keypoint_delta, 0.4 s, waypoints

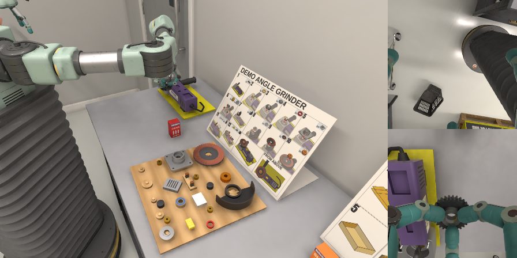R -121 511 973, -1 100 0, -100 -1 2, 19, tips 0 -19 133, 14 8 133, -16 9 133. L -785 324 1148, 0 100 0, 95 0 -32, 142, tips 0 82 147, 71 -41 147, -71 -41 147. Base. Camera 663, 0 61 79, 100 0 0

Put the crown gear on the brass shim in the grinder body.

R500495667486499501515500500t500504498i496497497m505496497 L499500500 B500500500
